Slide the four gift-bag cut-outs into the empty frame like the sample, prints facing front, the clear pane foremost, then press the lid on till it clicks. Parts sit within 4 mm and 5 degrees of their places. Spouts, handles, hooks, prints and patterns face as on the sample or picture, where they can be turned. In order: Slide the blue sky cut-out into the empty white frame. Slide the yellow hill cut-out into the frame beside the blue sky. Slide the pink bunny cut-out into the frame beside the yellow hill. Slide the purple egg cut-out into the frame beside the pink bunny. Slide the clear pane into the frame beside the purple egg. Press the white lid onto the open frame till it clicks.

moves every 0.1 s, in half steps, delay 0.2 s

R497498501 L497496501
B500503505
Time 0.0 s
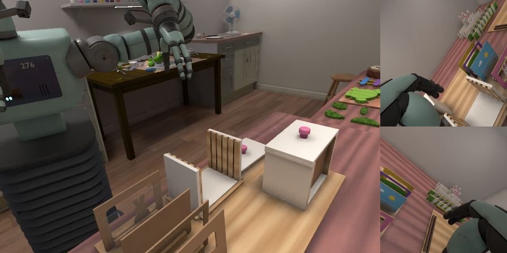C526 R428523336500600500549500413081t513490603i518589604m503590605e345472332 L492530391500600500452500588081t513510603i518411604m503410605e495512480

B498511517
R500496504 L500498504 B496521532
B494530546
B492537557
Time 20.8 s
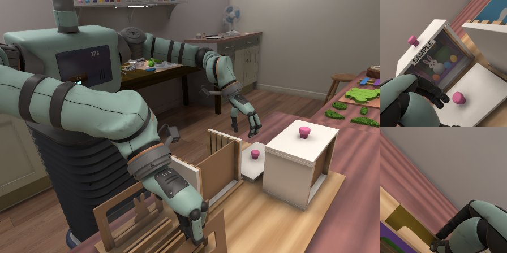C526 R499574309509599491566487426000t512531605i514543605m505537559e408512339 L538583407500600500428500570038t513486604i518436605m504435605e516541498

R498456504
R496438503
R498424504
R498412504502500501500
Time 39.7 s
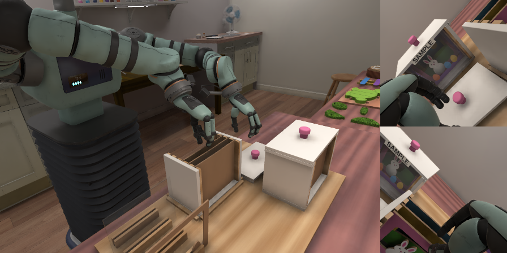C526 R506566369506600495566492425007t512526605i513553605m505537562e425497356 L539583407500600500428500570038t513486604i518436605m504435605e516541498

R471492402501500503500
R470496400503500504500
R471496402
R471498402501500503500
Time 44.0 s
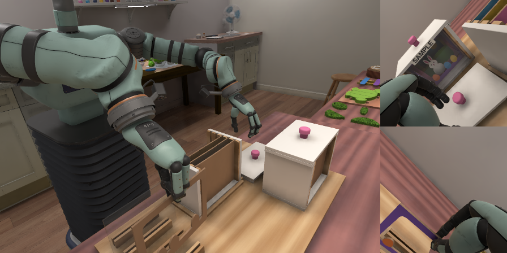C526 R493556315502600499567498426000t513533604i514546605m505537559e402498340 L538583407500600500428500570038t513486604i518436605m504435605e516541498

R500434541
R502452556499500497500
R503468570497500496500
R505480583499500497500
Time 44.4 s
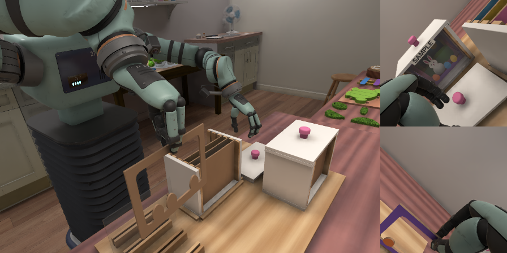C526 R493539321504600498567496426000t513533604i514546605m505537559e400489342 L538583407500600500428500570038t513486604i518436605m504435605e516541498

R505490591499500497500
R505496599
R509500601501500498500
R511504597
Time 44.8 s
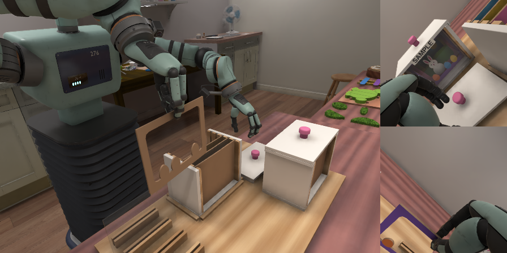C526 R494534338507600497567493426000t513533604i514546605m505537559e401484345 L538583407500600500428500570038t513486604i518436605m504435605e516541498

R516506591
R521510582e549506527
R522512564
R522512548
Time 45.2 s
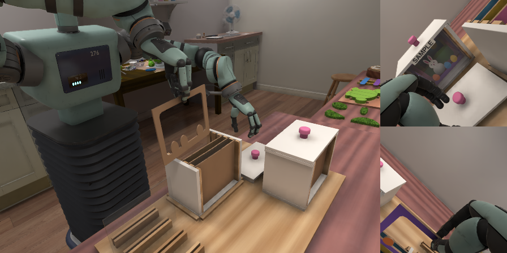C526 R497536360507600497566493426000t513533604i514546605m505537559e408480351 L538583407500600500428500570038t513486604i518436605m504435605e516541498

R517506532501500498500
R510504519
R504502509
R500498504
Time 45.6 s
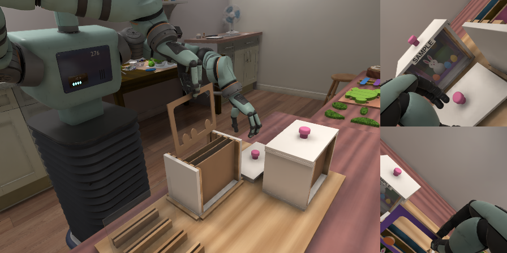C526 R502538371507600497566493426000t513533604i514546605m505537559e416481356 L539583407500600500428500570038t513486604i518436605m504435605e516541498

hold
hold
hold
hold
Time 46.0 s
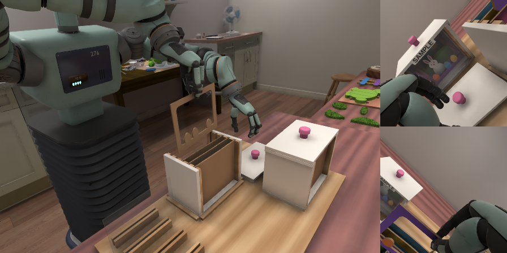C526 R503539373508600497566493426000t513533604i514546605m505537559e418482357 L538583407500600500428500570038t513486604i518436605m504435605e516541498

hold
R496498498
Rt502503499m500500499
hold
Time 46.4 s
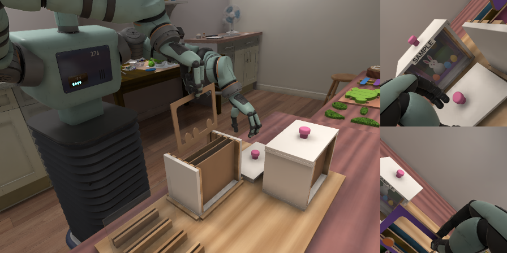C526 R503539372508600497566493426000t513533604i514546605m505537559e418482357 L538583407500600500428500570038t513486604i518436605m504435605e516541498

hold
R496498500500502500500
R496500500499504502500
R495502502499504502500
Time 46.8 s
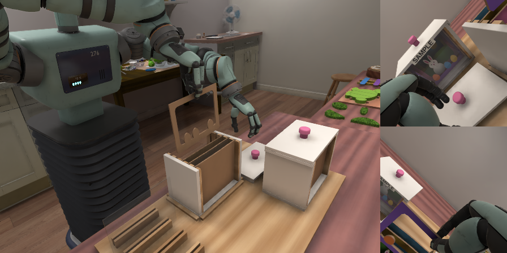C526 R503539372508600497566493426000t514533604i514546605m505537558e417482357 L538583407500600500428500570038t513486604i518436605m504435605e516541498

R495502502497504501500
R495502502497506501500
R496502503
hold
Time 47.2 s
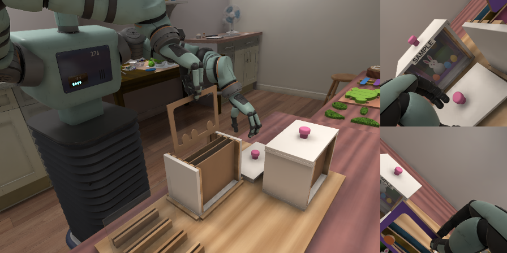C526 R502540372507600496564492424000t514533604i514546605m506537558e418482358 L538583407500600500428500570038t513486604i518436605m504435605e516541498

Rt500503500
hold
hold
hold
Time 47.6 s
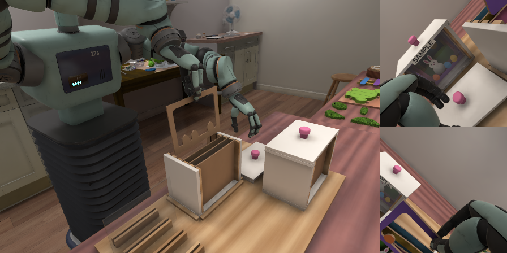C526 R502541372506600495563492423000t514533604i514546605m506537558e419482359 L538583407500600500428500570038t513486604i518436605m504435605e516541498

R496496500500498500500
R496496500500494500500
R497498501500492500500
R496498503500492500500
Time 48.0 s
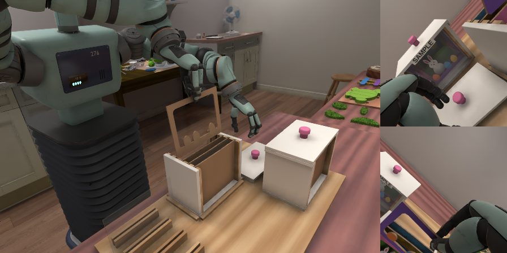C526 R502541372506600495563492423000t514533605i514546605m506537558e419482359 L538583407500600500428500570038t513486604i518436605m504435605e516541498

R496496503500492500500
R497496501500494500500
R497496501500496500500
hold
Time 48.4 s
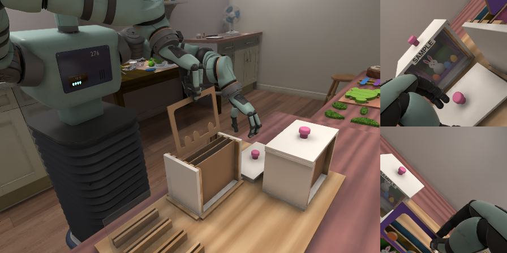C526 R502541373506600495568492427000t514533605i514546605m506537558e418482357 L538583407500600500428500570038t513486604i518436605m504435605e516541498

hold
hold
R497498501502500501500
R497498501503500504500
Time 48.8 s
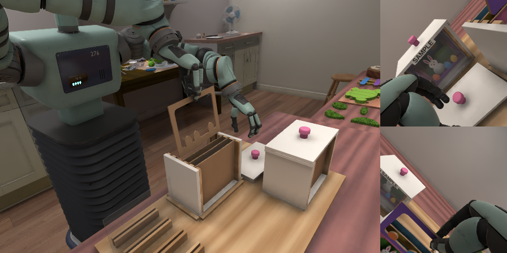C526 R502541373506600496569493428000t514533605i514546605m506537558e417482357 L538583407500600500428500570038t513486604i518436605m504435605e516541498

R497496501503500504500
R497496501503500504500
R499496502503500504500t500504499i500498500
R499496502503500504500
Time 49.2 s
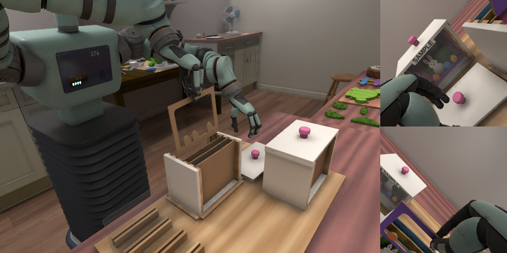C526 R502541373504600497570495428000t514533605i514546605m506537558e418482357 L538583407500600500428500570038t513486604i518436605m504435605e516541498

R497498501
hold
hold
hold
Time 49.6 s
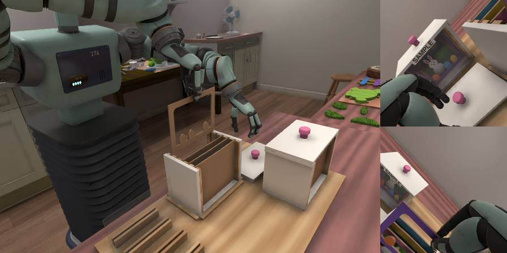C526 R502541373501600499570498428000t513534605i514547606m505537558e418482358 L538583407500600500428500570038t513486604i518436605m504435605e516541498

R497496501502500501500
Rt499502499i500496499
R497498501504500502500
R496500500504500502500
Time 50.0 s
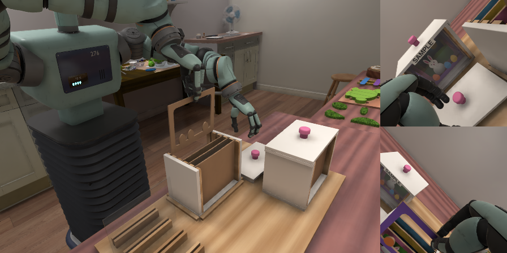C526 R502541373501600499570499428000t513534605i514547606m505537558e418482357 L538583407500600500428500570038t513486604i518436605m504435605e516541498

R496498500504500502500
R497498501504500502500
R497498501503500504500
hold
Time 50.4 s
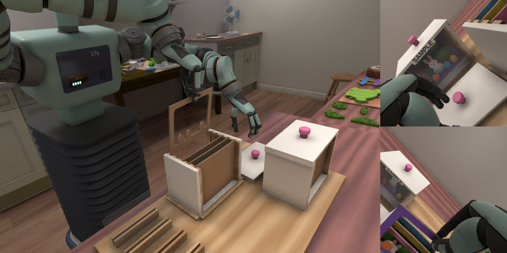C526 R502541373499600502570502428000t512534605i514546606m506537558e418483357 L538583407500600500428500570038t513486604i518436605m504435605e516541498

hold
R497496501500502500500
R497496501500506500500
R496496500501508498500
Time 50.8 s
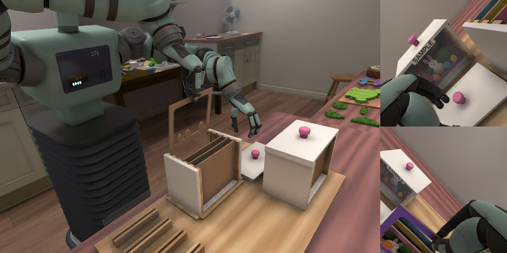C526 R502541373498600503570504428000t512533605i514546606m505537558e419483357 L538583407500600500428500570038t513486604i518436605m504435605e516541498

R496496500501508498500
R497496501500506500500
R497496501500506500500
Rt501503499
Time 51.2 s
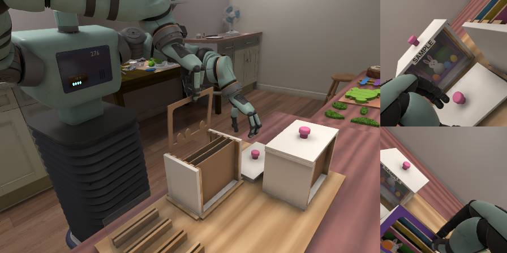C526 R502541373498600504566504425000t512533605i514546606m506537558e419483358 L538583407500600500428500570038t513486604i518436605m504435605e516541498

hold
hold
hold
R498498499501500503500
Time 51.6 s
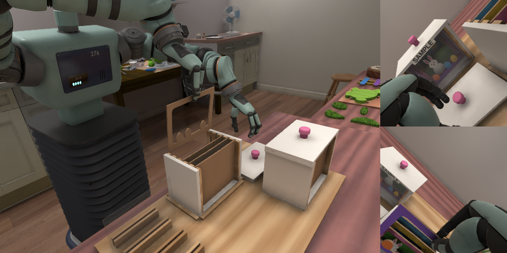C526 R502541374498600504564504423000t513534604i514546606m505537558e419482359 L538583407500600500428500570038t513486604i518436605m504435605e516541498

R498498499504500505500
R498498499504500505500
R496498498504500505500
R496498498505500503500
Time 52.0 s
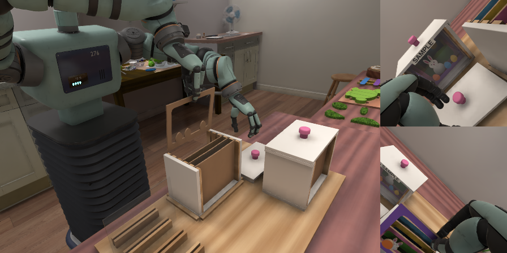C526 R502541373496600505564506423000t513534604i514546606m505537558e420483359 L538583407500600500428500570038t513486604i518436605m504435605e516541498

R498498499505500503500
hold
R497496501
hold
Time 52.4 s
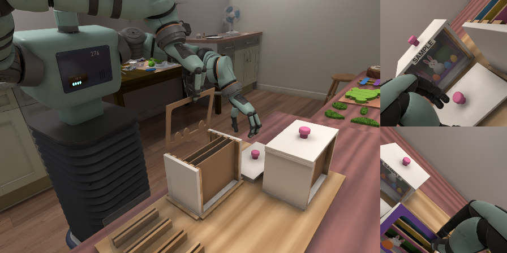C526 R502541373493599509563511423000t513534604i514546606m506537558e420483359 L538583407500600500428500570038t513486604i518436605m504435605e516541498

hold
hold
R498498499502500501500
R497498501501500503500
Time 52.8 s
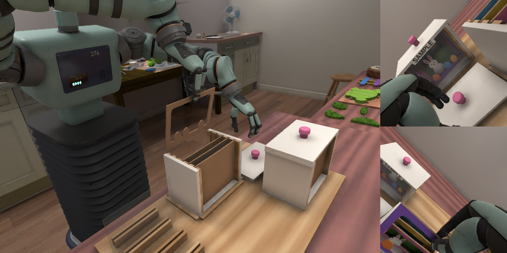C526 R502541373493599509563511423000t513534604i514546606m506537558e420483359 L538583407500600500428500570038t513486604i518436605m504435605e516541498

R497496501503500504500
R497496501504500505500
R496496500504500505500
R496496500503500504500
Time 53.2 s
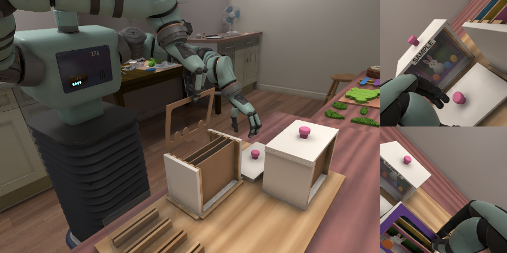C526 R502541373491599510563513424000t513534604i514546606m506537558e421484359 L538583407500600500428500570038t513486604i518436605m504435605e516541498

R495496502503500504500
hold
hold
hold
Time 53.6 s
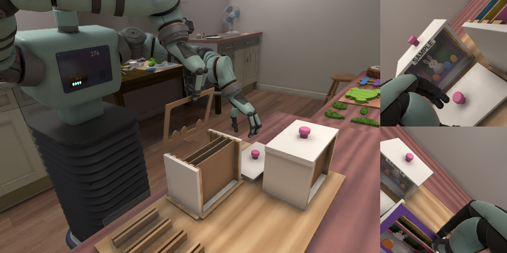C526 R501540373488598513563518424000t513534604i514546606m505537558e421484360 L538583407500600500428500570038t513486604i518436605m504435605e516541498

R498498499502500501500
R498498499504500502500
R497496501503500504500
R497496501504500505500
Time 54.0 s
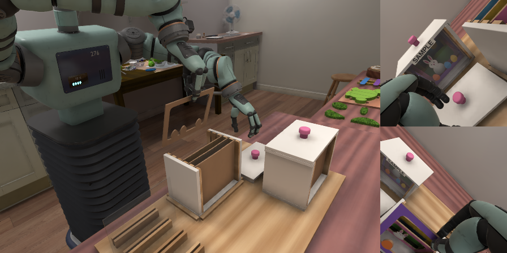C526 R501540373487598513562518424000t513534604i514546606m506537558e421484360 L538583407500600500428500570038t513486604i518436605m504435605e516541498

R497498501506500506500
R497498501504500505500
R497496501504500502500
R497496501504500502500
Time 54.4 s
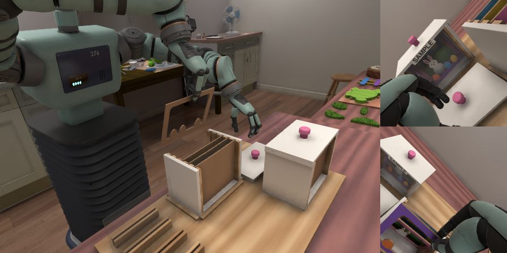C526 R501540374483597517562523425000t513534604i514546606m506537558e422485360 L538583407500600500428500570038t513486604i518436605m504435605e516541498

hold
hold
hold
R496498500501500503500
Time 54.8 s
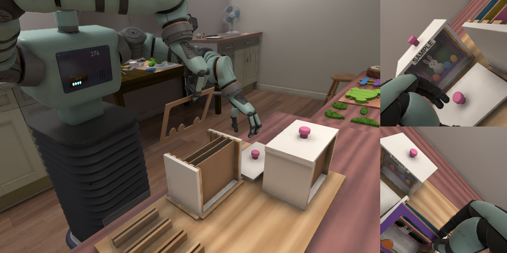C526 R501540374482596519561526425000t513534604i514546606m505537558e423485360 L538583407500600500428500570038t513486604i518436605m504435605e516541498

R496498500504500505500
R497498501504500505500
R497498501504500505500
R496496500504500505500
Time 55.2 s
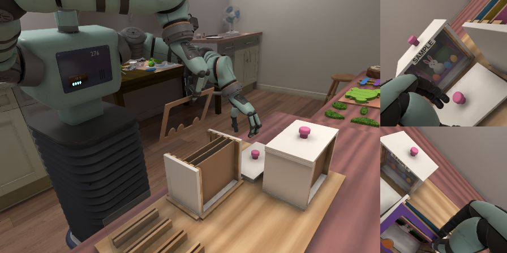C526 R501540374480596520561528426000t513534604i514546606m505537558e423485361 L538583407500600500428500570038t513486604i518436605m504435605e516541498

R496496500504498505500
hold
R497498501502500501500
hold
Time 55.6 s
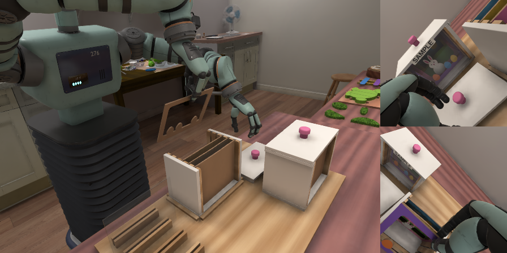C526 R501540374476594523560533427000t513534604i514546606m505537558e424486361 L538583407500600500428500570038t513486604i518436605m504435605e516541498

hold
hold
R496500500500502500500
R495500502
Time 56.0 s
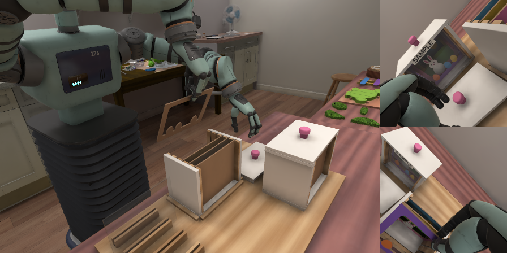C526 R501540374475594524560534427000t513534604i514546606m506537558e424486361 L538583407500600500428500570038t513486604i518436605m504435605e516541498

R496500503500502500500
R496500503
hold
R496502500
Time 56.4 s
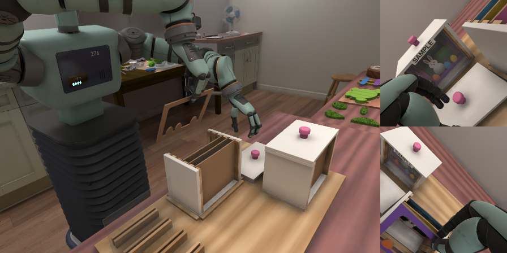C526 R501541374476594524559534427000t513534604i514546606m505537558e425486361 L538583407500600500428500570038t513486604i518436605m504435605e516541498

R496504500
R496504500500502500500
R497504501
R496504498497500501500
